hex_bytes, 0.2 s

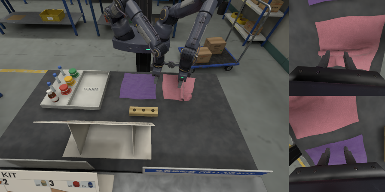R 87 662 685, 0 100 0, -25 0 -97, 40. L 238 661 646, 0 100 0, 25 0 97, 39. Base. Camera 747, 1 77 63, 100 -1 0

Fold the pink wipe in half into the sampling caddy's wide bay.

800800800800800800A3F800800800800800800A427669A3864
